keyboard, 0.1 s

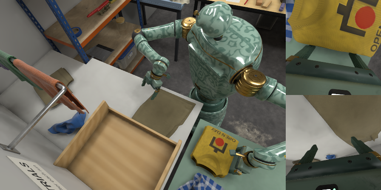R -76 866 561, -44 87 -23, 47 0 -88, 110. L 350 948 152, -22 97 13, 53 1 85, 110. Base. Camera 999, -11 85 52, 99 12 0

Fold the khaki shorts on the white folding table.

L> d1 r1 s1
